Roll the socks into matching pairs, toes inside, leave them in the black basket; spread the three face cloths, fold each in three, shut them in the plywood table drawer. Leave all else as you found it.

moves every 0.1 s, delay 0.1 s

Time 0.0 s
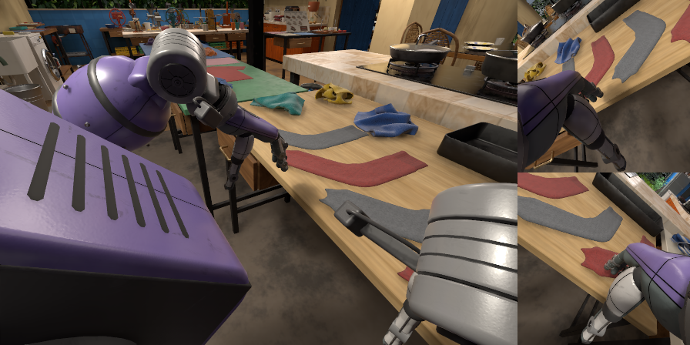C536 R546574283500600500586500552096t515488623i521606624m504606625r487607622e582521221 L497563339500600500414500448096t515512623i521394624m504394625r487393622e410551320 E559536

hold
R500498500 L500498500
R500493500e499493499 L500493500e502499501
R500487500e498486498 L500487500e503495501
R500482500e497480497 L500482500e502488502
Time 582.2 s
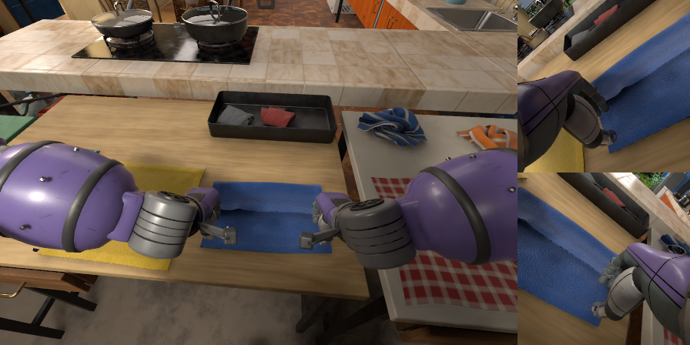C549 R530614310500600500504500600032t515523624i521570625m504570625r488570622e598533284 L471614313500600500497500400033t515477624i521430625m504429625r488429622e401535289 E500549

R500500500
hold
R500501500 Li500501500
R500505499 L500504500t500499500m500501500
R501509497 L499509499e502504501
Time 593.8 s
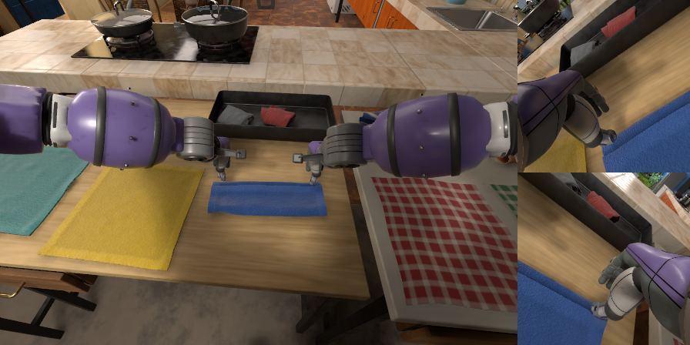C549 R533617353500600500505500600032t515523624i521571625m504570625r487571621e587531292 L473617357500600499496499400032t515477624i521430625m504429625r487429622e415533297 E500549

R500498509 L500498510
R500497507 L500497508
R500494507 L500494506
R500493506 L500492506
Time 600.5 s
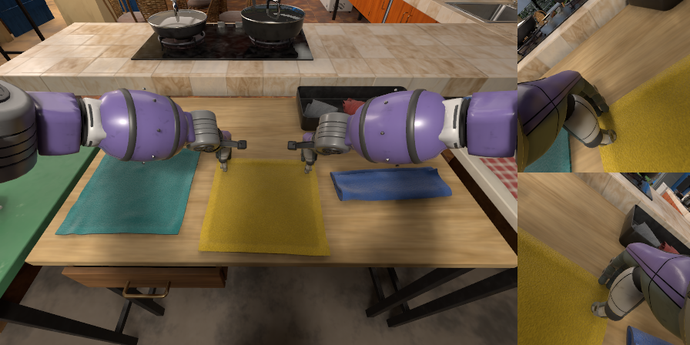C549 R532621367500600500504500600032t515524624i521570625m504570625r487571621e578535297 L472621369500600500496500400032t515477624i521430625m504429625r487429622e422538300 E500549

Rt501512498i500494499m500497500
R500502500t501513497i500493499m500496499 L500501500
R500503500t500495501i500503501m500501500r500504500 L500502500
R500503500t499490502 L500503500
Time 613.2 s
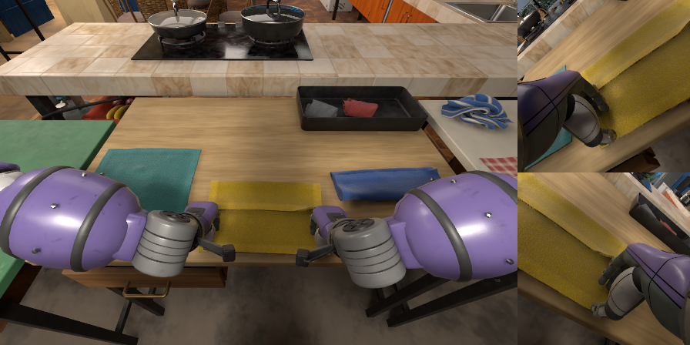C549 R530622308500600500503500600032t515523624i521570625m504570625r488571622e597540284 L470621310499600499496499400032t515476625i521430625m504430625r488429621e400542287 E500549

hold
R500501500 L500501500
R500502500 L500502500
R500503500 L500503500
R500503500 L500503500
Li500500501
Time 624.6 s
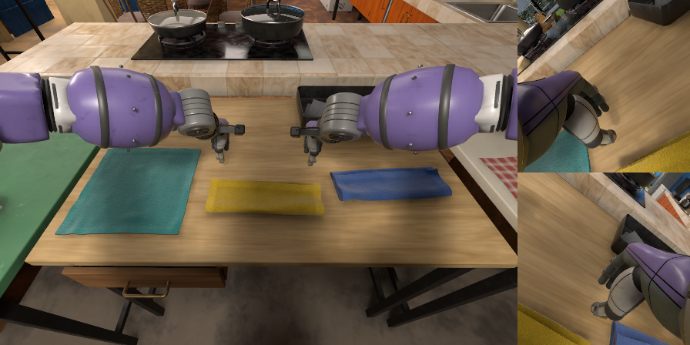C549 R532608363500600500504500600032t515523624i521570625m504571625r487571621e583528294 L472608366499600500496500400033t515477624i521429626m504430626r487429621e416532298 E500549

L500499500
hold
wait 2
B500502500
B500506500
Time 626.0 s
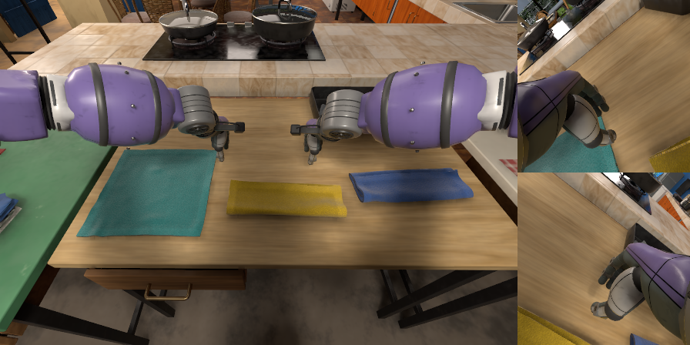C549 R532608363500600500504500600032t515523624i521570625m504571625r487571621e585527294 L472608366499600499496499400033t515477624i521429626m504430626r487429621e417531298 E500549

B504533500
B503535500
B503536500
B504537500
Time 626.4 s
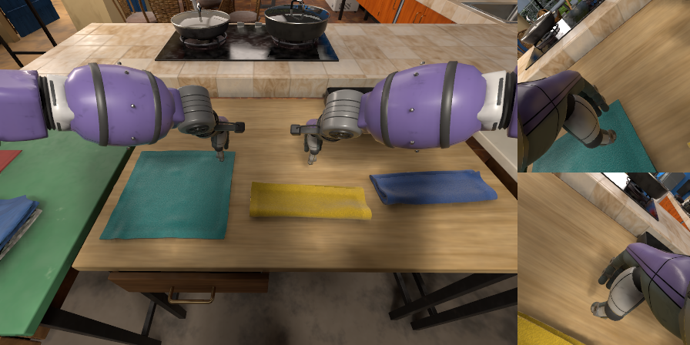C549 R532608363500600500504500600032t515523624i521570625m504571625r487571621e586527294 L472608366500600499496499400033t515477624i521429626m504430626r487429621e418531298 E500549

B504538500
B504538501
B504539501
B504538500
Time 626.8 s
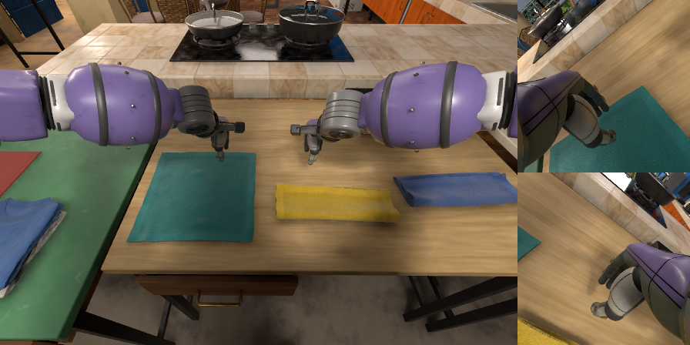C549 R532608363500600500504500600032t515523624i521570625m504571625r487571621e586527294 L472608366499600499496499400033t515477624i521429626m504430626r487429621e418531298 E500549

B504537500
B504536500
B503535500
B503533500
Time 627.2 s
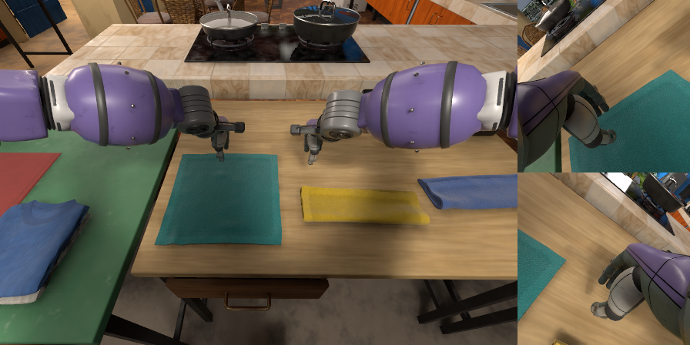C549 R532608363500600500504500600032t515523624i521570625m504571625r487571621e586527294 L472608366499600499496499400033t515477624i521429626m504430626r487429621e418531298 E500549

B503530500
B503528500
B503525500
B503523500
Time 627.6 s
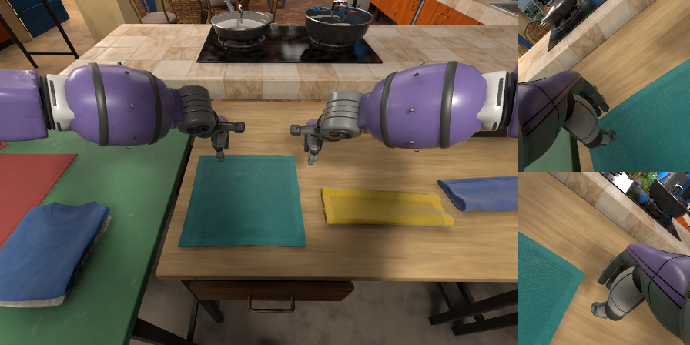C549 R532608363500600500504500600032t515523624i521570625m504571625r487571621e585527294 L472608366499600499496499400033t515477624i521429626m504430626r487429621e417531298 E500549

B502520500
B501516500
B501513500
B501509500
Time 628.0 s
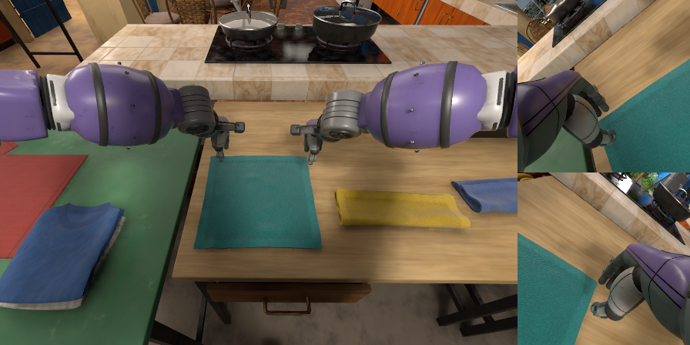C549 R532608363500600500504500600032t515523624i521570625m504571625r487571621e585527294 L472608366500600499496499400033t515477624i521429626m504430626r487429621e417531298 E500549

B501506500
hold
hold
Ri500501500 L500500500i500501500r500501500
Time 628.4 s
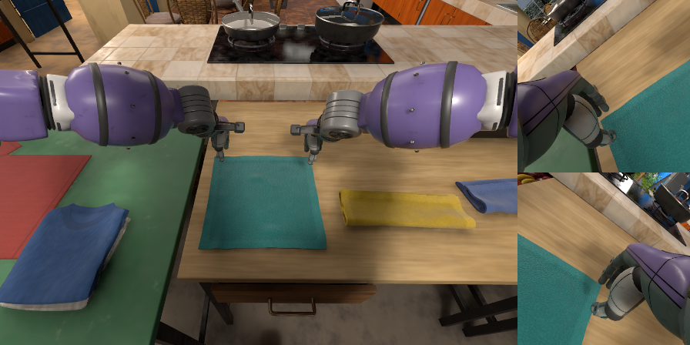C549 R532608363500600500504500600032t515523624i521570625m504571625r487571621e584527294 L472608366500600499496499400033t515477624i521429626m504430626r487429621e416531298 E500549

R499503504t500503500i500499500m500499500 L499503502
R496507509500499500500t500508499i500497500m500498500 L496507505500499500500
R495510511t500502500i500499500m500499500 L495510507
R496512512500499500500t500497500i500501500 L496511508500499500500
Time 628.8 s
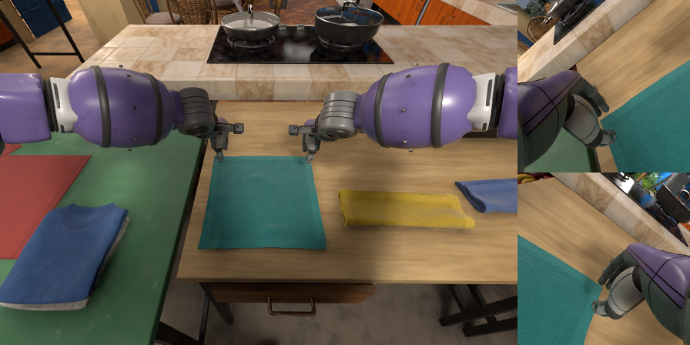C549 R531610365500600500503500600026t515528624i521568625m504569625r487571621e582528295 L471610367499600499497499400032t515477624i521430626m504430626r487430621e416532298 E500549

R497513511500498500500m500501500 L497513506501498500500
R498514509 L498514505
R498515506 L498515505
R499515504 L499515504
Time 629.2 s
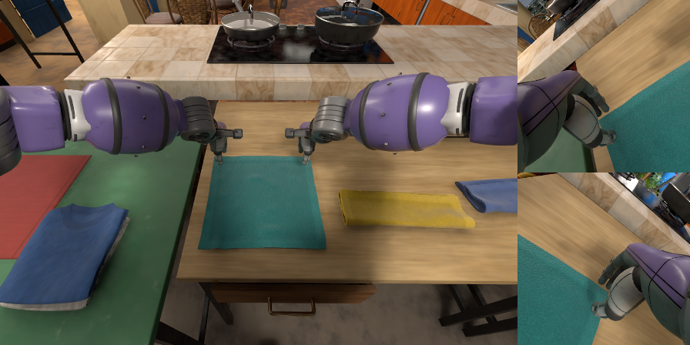C549 R530615370500600499501501600031t515524624i521570625m504570625r487571621e577532298 L470615370500600500499500400032t515477624i521430626m504430626r487430621e418536299 E500549

R500514503 L500514502500499500500
R501512501501499500500 L501512501
R501506500 L501506501
R500502500 L500502500
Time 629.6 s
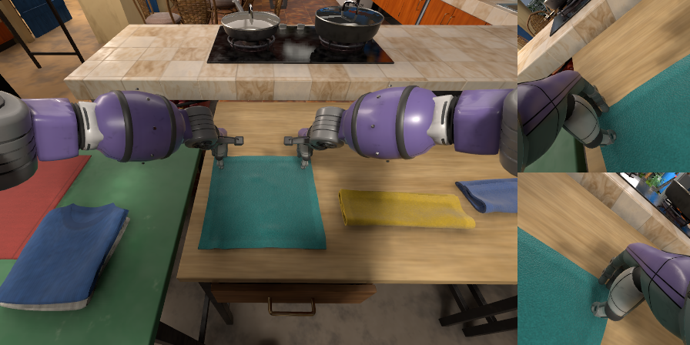C549 R530621371500600500500500600032t515523624i521570625m504570625r487571621e575536298 L470621371499600500500500400032t515477624i521430626m504430626r487430621e420540299 E500549

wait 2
R500501500
L500501500
R500502500 L500502500
R500503500 L500503500
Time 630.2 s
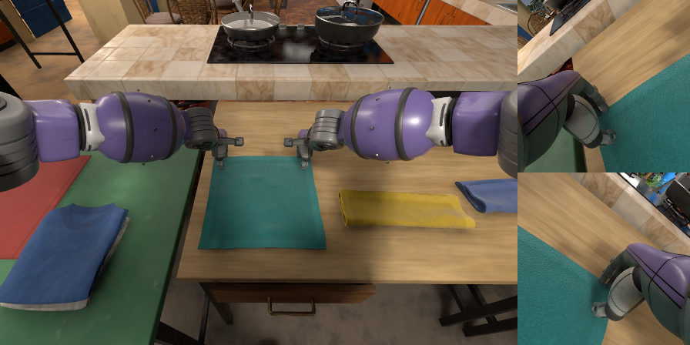C549 R529621371500600500500500600032t515523624i521570625m504570625r487571621e575537298 L470621371499600500500500400032t515477624i521430626m504430626r487430621e420541299 E500549

R500503500 L500503500
R500503500 L500503500
Rt500501500r500498500 Lt500499500
R500503500t500506499i500498500m500499500r500494500 L500503500
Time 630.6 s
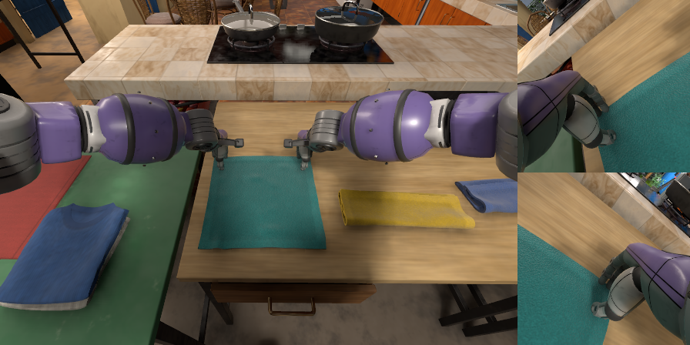C549 R529622371500600501500499600032t515523624i521570625m504570625r487571621e575537298 L470622371500600500500500400032t515477624i521430626m504430625r487430621e421541299 E500549

Rt501512498i500495499m500497499r500495500
Rt501514497i500493499m500496499 Li500499500
Rt501508498r500498500 Lm499500500
Rt500501500i500498500r500498500
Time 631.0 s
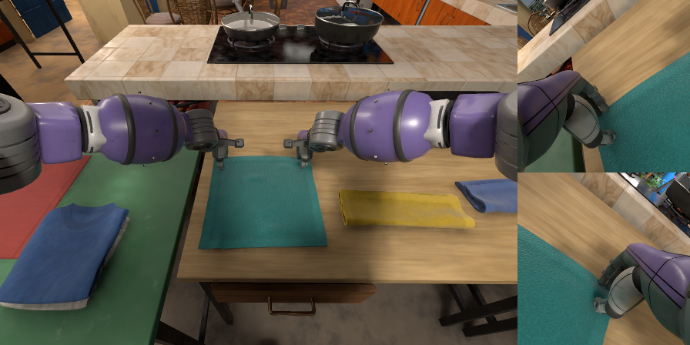C549 R529622371500600501500499600019t516533622i521566624m504567624r487566621e575538298 L470622371500600500500500400032t515477624i521430625m504430625r487430621e421541299 E500549

Rt500497502m500499501r500497500
Lt501497500i500502500m500503500r500502500
R500503498t500506499i500496499m500497500r500498500 L499503499t500495500i500505500m500505500r500504500
R500503497t501514495i499491498m500494499r500498500 L499503497r500504500
R501503496t501514495i499491498m500494499r500498500 L499503496t500496500i500505500m500505500r500504500
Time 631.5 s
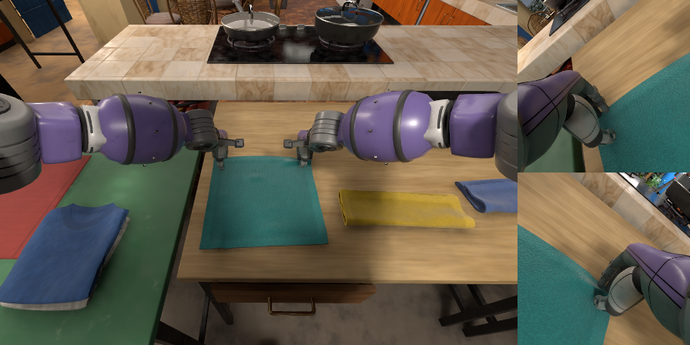C549 R529622371500600501500499600014t516535623i521563624m504565625r487562621e575538298 L470622371500600500500500400028t515475624i521432625m504432625r487432621e421541299 E500549

R501503497t501510496i500493498m500495499r500497500 L499503497t500496500i500505500m500505500r500504500
R501502497t501509497 L499503497t500497500i500505500m500505500r500504500
R500503496i500493498m500497499r500498500 L499503496t500496500i500505500m500505500r500504500
R500503496t501509497r500498500 L500503496t500496500i500505500m500505500r500504500
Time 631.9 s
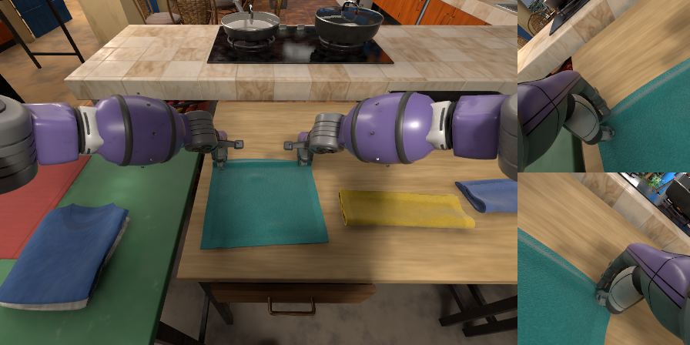C549 R529623370500600501500499600002t516542621i521559623m504559623r488559621e576538298 L470622370500600500500500400016t515470624i521439626m504439625r487437621e419541299 E500549

R500503496t501509496i499492498m500497499r500498500 L500503496t500497500i500506500m500505500r500504500
R501503496t501510497m500496500 L500503496t500497500i500506500m500505500r500505500
R501503496i499491498r500499500 L500503496t500497500i500506499m500505500r500505500
R501504496t501511496r500499500 L499504496t500497500i500506499m500505500r500505500
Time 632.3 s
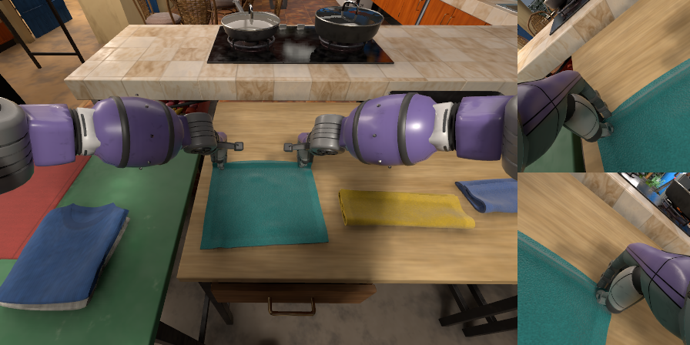C549 R529623368500600501500499600001t516542621i521559624m504558623r488557621e577538298 L470622369500600501500501400006t515465624i521444626m504445625r487442621e419541298 E500549

R501504496t501512495i500489497m500496499r500498500 L499504497t500497500i500506499m500505500r500505500
Rm500495499r500498500 L499503497t500496500m500505500r500505500
Rr500498500 Lt500495500m500506500r500505500
R500504498t501513495 Lt500494499m501502499r500505500
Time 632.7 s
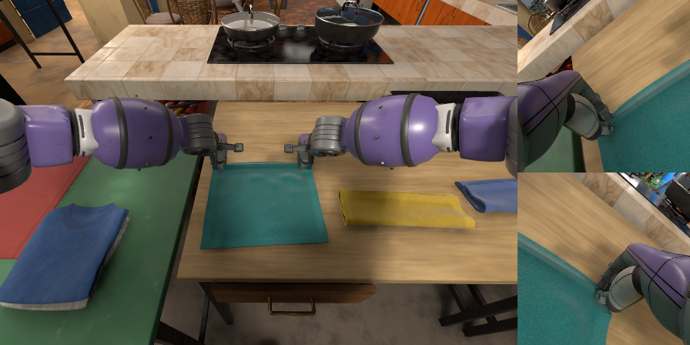C549 R529622368500600501500499600000t516542622i521558625m504557624r488555621e577537297 L470622368500600501500501400002t515465625i521448626m504449626r487448622e418541298 E500549

Ri499489496m501495498r500499500 Lt501485495i499510496m501505497
Rr500499500 Lt502477491i499515494m501508496
Rt501514494 Lt503475490i499516494m501509496
hold
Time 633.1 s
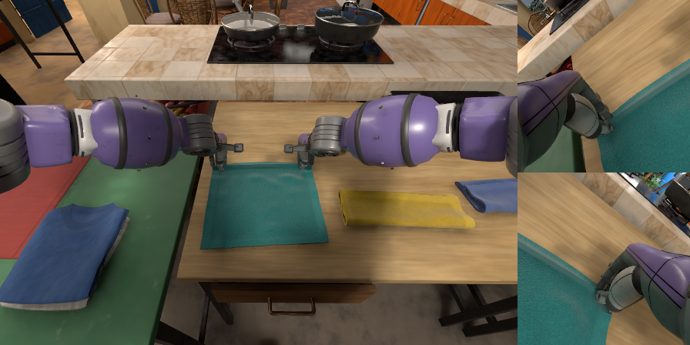C549 R529622368500600501500499600000t516542622i521558625m504556624r488554621e577537297 L470622367500600500500500400000t515464625i521448626m504450626r487453622e418541298 E500549

L500504500t502475490
Li494512495
R501503498 L500503500i493511495
R500500498 L500500499501500500500
